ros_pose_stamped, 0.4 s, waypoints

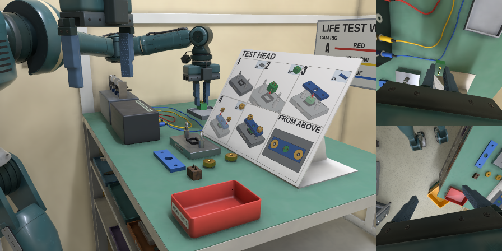R 415 42 1109, 0 0 -100, 0 100 0, 110. L 333 592 947, 0 1 -100, 63 78 1, 21. Base. Camera 776 -362 1178, -44 85 -29, 89 46 -1
right_pose: {position: {x: 0.4146, y: 0.0421, z: 1.1086}, orientation: {x: 0.001, y: 1.000, z: 0.000, w: 0.001}}
right_gripper: {position: 0.1100}
left_pose: {position: {x: 0.3326, y: 0.5916, z: 0.9471}, orientation: {x: -0.331, y: -0.943, z: -0.005, w: 0.000}}
left_gripper: {position: 0.0208}
base: {forward: 0.0000, left: 0.0000, turn_left: 0.000}

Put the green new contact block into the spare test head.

right_pose: {position: {x: 0.4146, y: 0.0420, z: 1.1090}, orientation: {x: 0.001, y: 1.000, z: 0.000, w: 0.001}}
left_pose: {position: {x: 0.3842, y: 0.4380, z: 0.9414}, orientation: {x: -0.330, y: -0.944, z: 0.001, w: 0.000}}
left_gripper: {position: 0.0005}
